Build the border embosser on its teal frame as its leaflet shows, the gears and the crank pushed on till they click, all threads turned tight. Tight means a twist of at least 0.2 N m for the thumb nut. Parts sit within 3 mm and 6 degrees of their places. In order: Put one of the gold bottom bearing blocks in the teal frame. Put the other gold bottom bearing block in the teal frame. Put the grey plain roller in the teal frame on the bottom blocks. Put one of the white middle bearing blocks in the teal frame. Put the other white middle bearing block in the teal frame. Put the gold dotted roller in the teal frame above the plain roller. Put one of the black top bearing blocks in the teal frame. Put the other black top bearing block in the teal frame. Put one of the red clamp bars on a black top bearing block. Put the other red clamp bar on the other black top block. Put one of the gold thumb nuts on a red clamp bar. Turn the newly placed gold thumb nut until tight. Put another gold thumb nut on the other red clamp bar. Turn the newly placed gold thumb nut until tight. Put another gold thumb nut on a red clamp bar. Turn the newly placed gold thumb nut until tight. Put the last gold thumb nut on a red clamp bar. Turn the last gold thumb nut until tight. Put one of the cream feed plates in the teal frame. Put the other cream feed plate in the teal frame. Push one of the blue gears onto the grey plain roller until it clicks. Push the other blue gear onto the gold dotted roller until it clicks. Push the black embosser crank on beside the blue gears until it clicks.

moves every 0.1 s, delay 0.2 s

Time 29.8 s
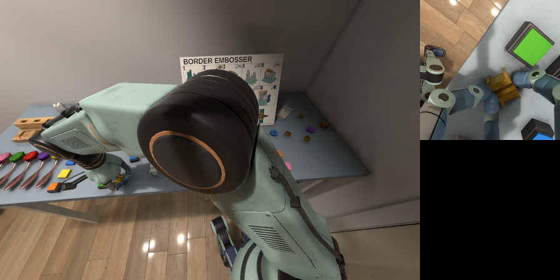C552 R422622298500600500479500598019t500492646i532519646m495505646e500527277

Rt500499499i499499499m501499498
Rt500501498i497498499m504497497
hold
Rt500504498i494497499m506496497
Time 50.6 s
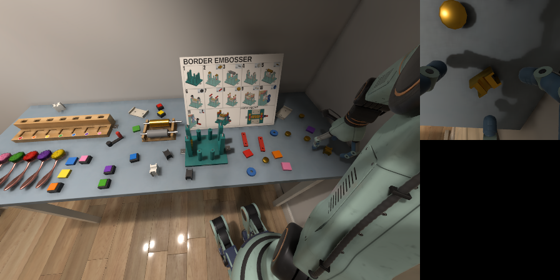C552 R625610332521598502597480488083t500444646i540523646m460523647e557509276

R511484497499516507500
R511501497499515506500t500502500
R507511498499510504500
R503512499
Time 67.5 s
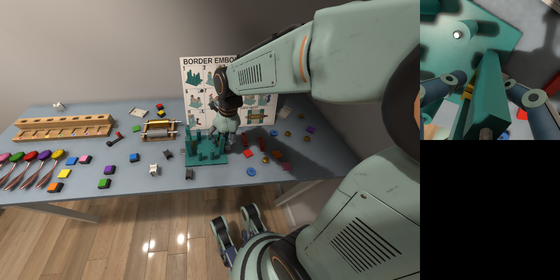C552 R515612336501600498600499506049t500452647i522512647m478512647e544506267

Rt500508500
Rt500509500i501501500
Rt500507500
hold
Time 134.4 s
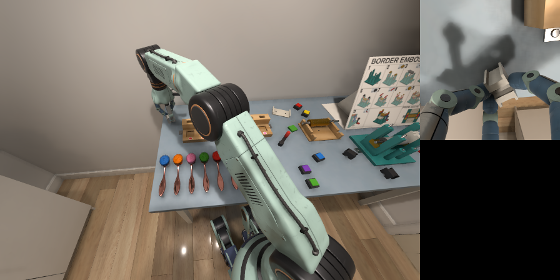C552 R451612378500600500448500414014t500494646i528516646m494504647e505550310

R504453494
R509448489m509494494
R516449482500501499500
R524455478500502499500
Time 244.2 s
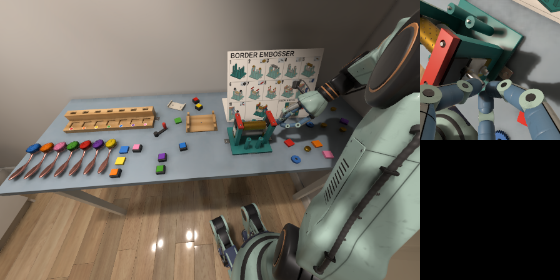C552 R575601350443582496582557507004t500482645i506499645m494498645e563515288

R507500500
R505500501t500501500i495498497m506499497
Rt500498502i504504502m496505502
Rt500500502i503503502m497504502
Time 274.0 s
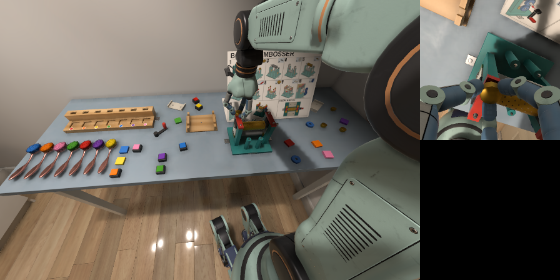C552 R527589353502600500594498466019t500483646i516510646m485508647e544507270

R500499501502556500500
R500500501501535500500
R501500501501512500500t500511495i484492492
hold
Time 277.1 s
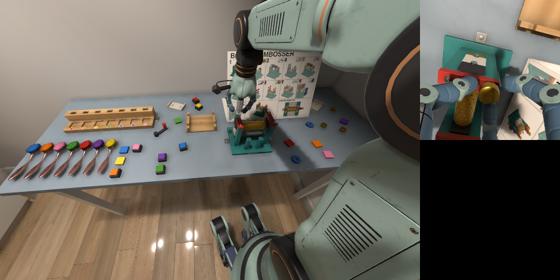C552 R527589354502600501498499600033t500476646i521512646m479512647e544507270

R500500500498440500500
R500500500498441500500
R500500500499441500500
R500500500499441499500
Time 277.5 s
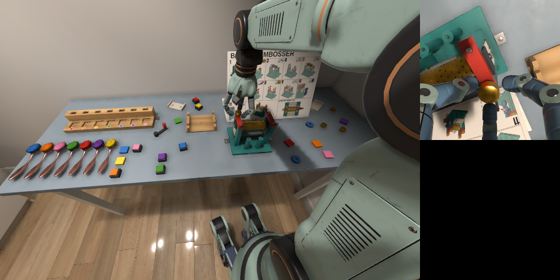C552 R527589354502600500415502552033t500476646i521512646m479512647e544507270

R500500500498442499500
R500500500498441500500
R500500500498441500500
R500500500499442499500
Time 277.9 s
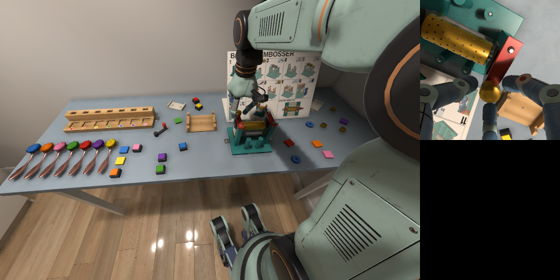C552 R527589354503600500403503477033t500476646i521512646m479512647e544507270

R500500500499440500500
R500500500498440500500
R500500500499446499500t500504500i496498500m505497499
R500500500499465500500
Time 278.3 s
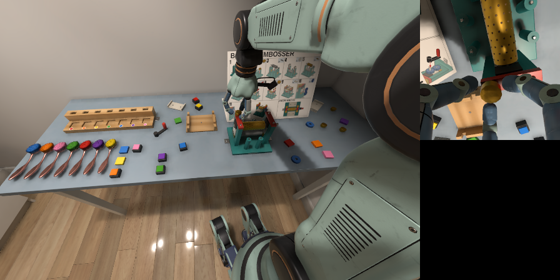C552 R527589354502600500467501406033t500476646i521512646m479512647e544507270

R500500499500488500500t500504500i496498500m505497500
Rt500504500i496498500m504498500
R500500500t500504500i496498500m504498500
Rt500504500i500500499m500501500
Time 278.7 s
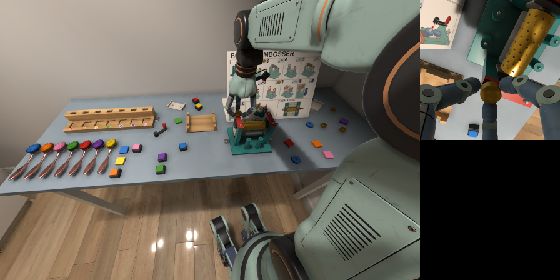C552 R527589353503600501498501400024t500480646i518510647m483510647e544507269

Rt500502499i496497498m504498498
Rt500506496i489494494m511494494
Rt500511494i483490491m517490490
Ri483490491
R500499500500504500500
R500499500500525500500
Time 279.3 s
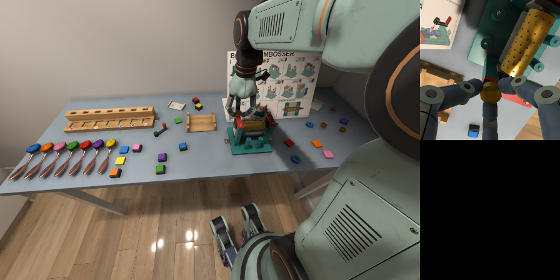C552 R527589353503600501497501400020t500483645i516509646m485509646e544507269

R500500500501547500500i484492492
R500499500502556501500t500511495
R500499500502559501500
R500500500502560500500
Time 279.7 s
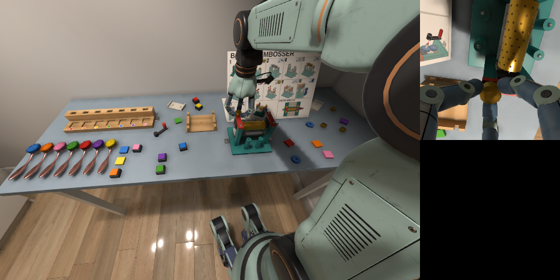C552 R527589353503600501452502412019t500483646i516509646m485509646e544507269

R500500500501559500500
R499499500501560501500
R499499500502560500500
R500500500502559500500i483494492m515491492
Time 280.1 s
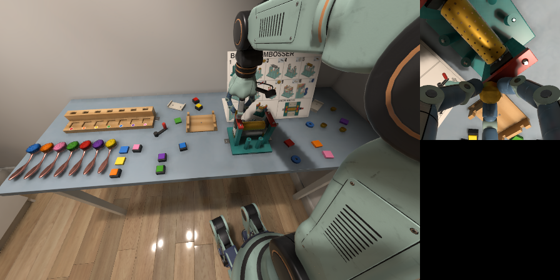C552 R527589353502600500402502482019t500482646i516508646m485508646e544507270

R500500500502558501500
R499499500502559501500
R499500501501560500500
R499500501501560500500
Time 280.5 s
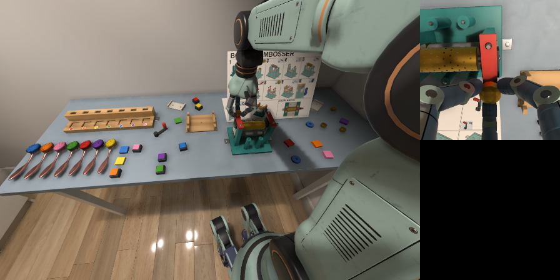C552 R527589353502600501431501573019t500482646i515509646m484508646e544507269

R499499501502560500500
R500500501502559500500i486493493m517492491
R500500501502560500500
R500500501502559500500
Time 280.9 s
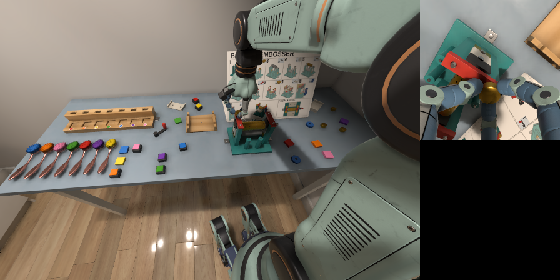C552 R527589353503600500514500599019t500482646i515509646m484508646e544507270

R500500501502558500500
R500500501502560501500
R499500501502560500500
R499500501502559500500
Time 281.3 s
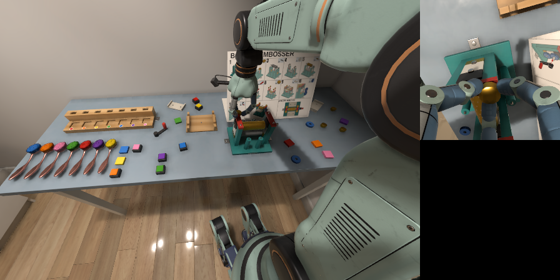C552 R527589353502600500586498551019t500482646i515509646m484508646e544507270

R500500501502560500500
R500500501502559500500
R500500501502559500500
R500500500502559500500
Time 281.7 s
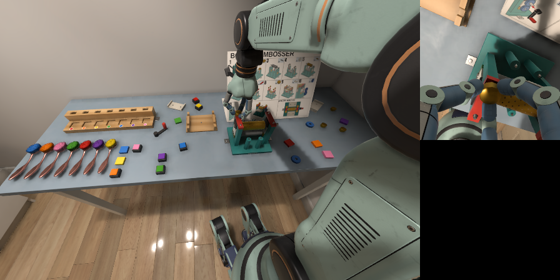C552 R527589354502600500594498465019t500483645i515510646m484508647e544507270

R500500500502555500500
R500500500501535500500i485492492m518491490
hold
R500500501500502500500
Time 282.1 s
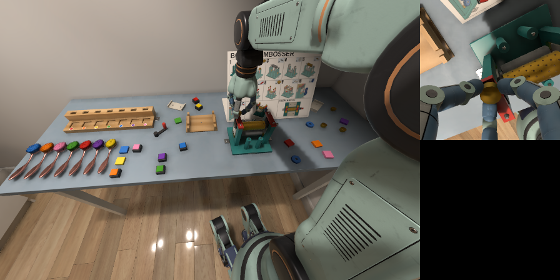C552 R527589353502600501549500413019t500483645i516509646m484509646e544507269

hold
Rt500508496i488494494m513493493
Rt500503499i496498498m505497498
Rt500499500i501500500m499500500
R500500500t500497500i503501500m497501500
R500500500t500495500i504502500m496502500
hold
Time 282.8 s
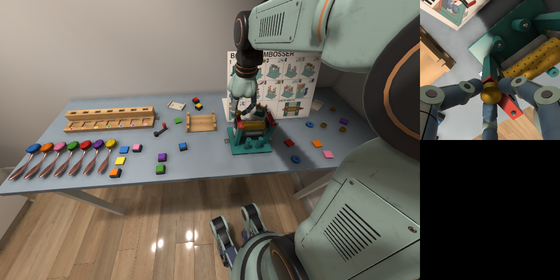C552 R527589354502600501544500410023t500481646i517510647m483510647e544507270

Rt500498500m497502500
Rt500499500
R500500500500496500500t500498501
R500500500499475500500
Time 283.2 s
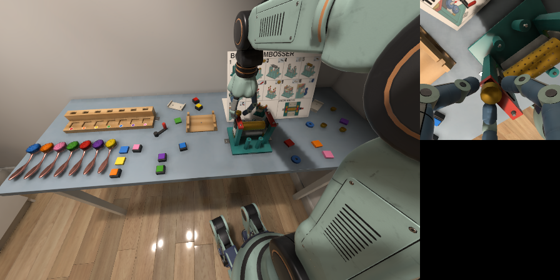C552 R527589354502600501545500411031t500478646i521512647m479512647e544507270

R500500500499453499500i501500500
R500500500499443499500
R500500500498441500500
R500500500498440500500
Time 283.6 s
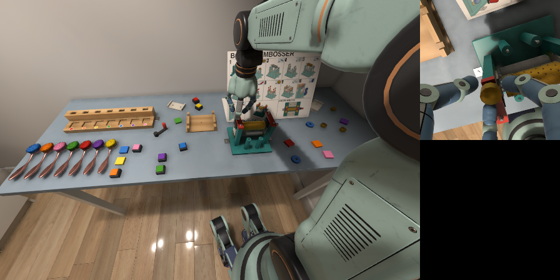C552 R527589354503600501587498450032t500476647i521512647m479512647e544507270

R500500500498440500500
R500500500498441500500
R500500500498441500500
R500500500499440500500
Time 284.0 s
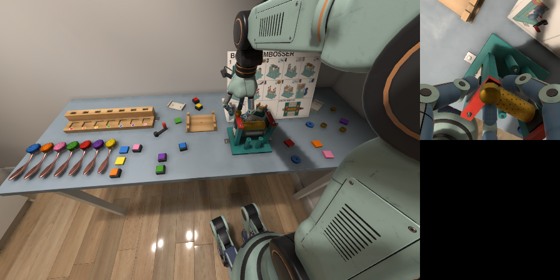C552 R527589354502600500593498536033t500476647i521512647m479512647e544507270

R500500500499440500500
R500500500498441499500
R500500500498440499500
R500500500498441500500
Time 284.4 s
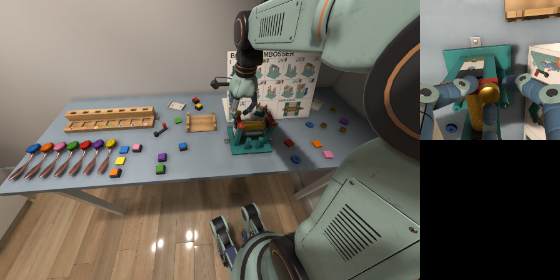C552 R527589354503600501530499596033t500476647i521512647m479512647e544507270

R500500500498440500500
R500500500498441500500
R500500500499441500500
R500500500499441500500
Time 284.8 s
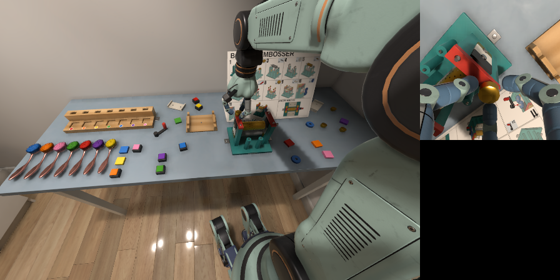C552 R527589354502600500444501583033t500476647i521512647m479512647e544507270

R500500500498442499500
R500500500498441499500
R500500500499444500500t500505500i495498500m505498500
R500500500499465500500
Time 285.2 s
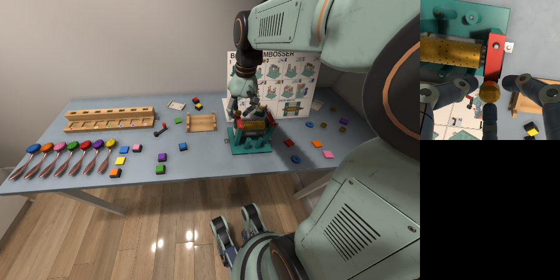C552 R527589354503600500400503509033t500476647i521512647m479512647e544507270

R500500500500487500500t500505500i495498500m505497500
Rt500505500i495497500m505497500
Rt500501500i500499500m504497500
Rm505497500
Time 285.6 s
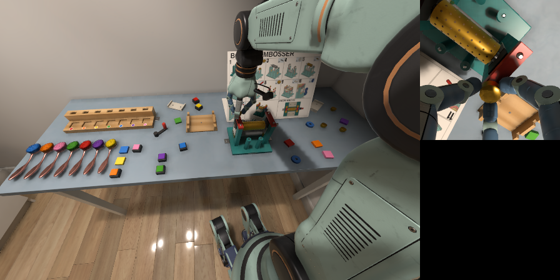C552 R527589354502600501403502477023t500481647i517510647m484510647e544507269

Rt500508496i490494495m509495495
Rt500516493i481489490m516490490
R500500500500504500500t500516492i480489489m516490489
R500500500500523500500t500515493
R500500500501542500500i482490490
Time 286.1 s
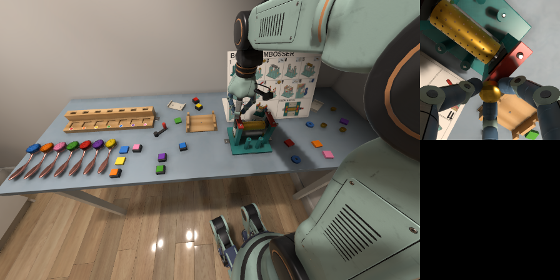C552 R527589354502600501402502479019t500482647i516509647m486508647e544507270

R500499500501551500500t500515493i481489489m517490490
R500499499501553500500t500517492i479488487m519489488
R499500500502553500500t500519490i477486485m522488485
R499500500502553500500t500520490i476486485m523487485
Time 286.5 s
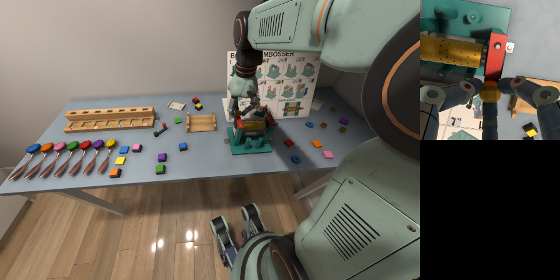C552 R527589353503600500418502557019t500482647i516509646m486508646e544507270

R499499500502553501500
R499499500502553501500
R499499500502553500500
R499500500501553500500
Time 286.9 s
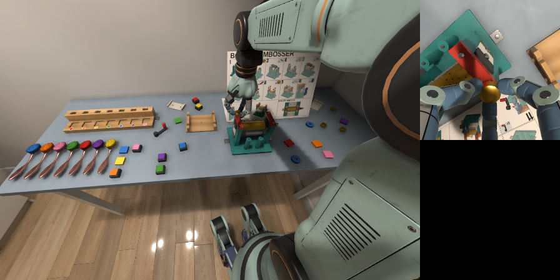C552 R527589353503600501483500599019t500482646i515509646m486508646e544507270

R499500500502553501500
R499499501502553501500
R499499501502553500500
R498500501502553500500
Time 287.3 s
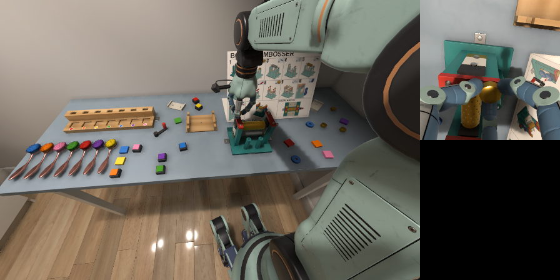C552 R528589353502600500551499586019t500483646i515510646m486508647e544507270

R499500501502553500500
R499499502502553500500t500519490i477485485m524487484
R499500502502552500500
R499500502502549500500
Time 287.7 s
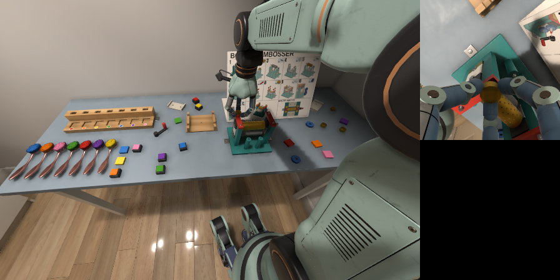C552 R527589353503600500599497514019t500483646i517508647m487511647e544507270

R500499502501531500500i474489484m520482484
R500499502501512500500i473491484m518480484
Rm518478484
Ri473494485m517477484
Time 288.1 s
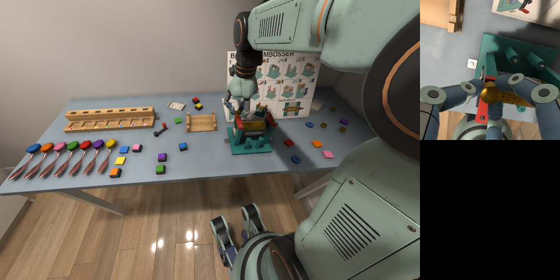C552 R527589353502600500597498477019t500483646i517505646m489514646e544507270

Rt500514493i479495489m516485488
Rt500505498i492498497m505493497
Rt500499500i501500500m499500500
Rt500497500i503501500m497501500
Rt500495500i504503500m496502500
Rt500493500i504505500m493500500
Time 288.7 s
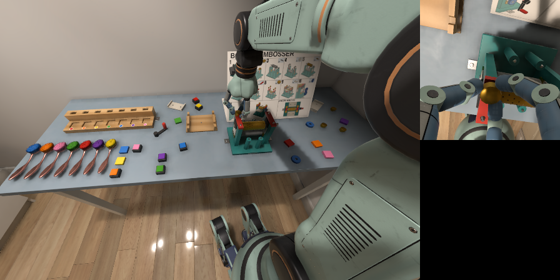C552 R527589353502600501597498477023t500481647i519506647m487515647e544507270

Rt500495500i502505500m492498500
Rt500498500m494497500
R500500500500497500500i500502500
R500500500499483500500
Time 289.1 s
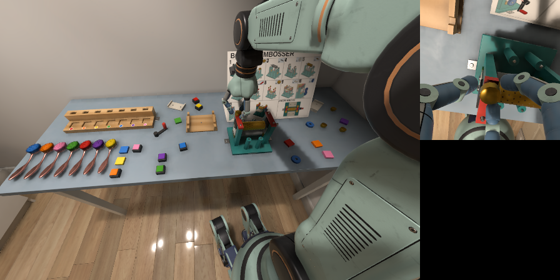C552 R527589354502600501597498477033t500475646i522511646m479513647e544507270

R500500500499467500500m500499500
R500500500499459500500i500501500
R500500500499461500500t500505500i495498500m504497500
R500500500499476500500
